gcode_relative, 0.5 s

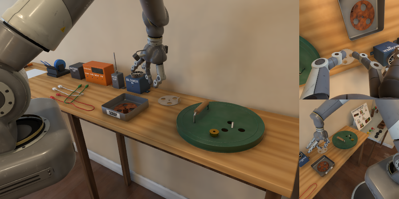R 573 338 1011, -2 17 -99, -10 98 17, 16, tips 0 -20 176, 30 124 157, 0 19 178, -30 124 157. Camera 146 -482 1379, 39 81 -44, 88 -47 -8

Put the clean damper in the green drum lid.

G91 G1 X101.5 Y-10.8 Z-6.9 A-1.0 B0.0 C18.1 S16.0
